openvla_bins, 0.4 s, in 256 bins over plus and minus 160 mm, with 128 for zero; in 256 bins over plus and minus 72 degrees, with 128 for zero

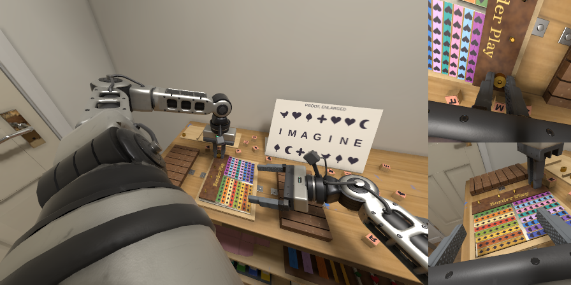R 127 116 418, -85 3 52, 42 -56 72, 110. L 20 49 573, 0 79 61, -97 -15 20, 18. Base. Head 57 38. Camera 434, 0 -79 -62

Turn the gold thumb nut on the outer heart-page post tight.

128 128 128 128 128 128 255 128 128 128 128 131 131 19 128 128 128 128 128
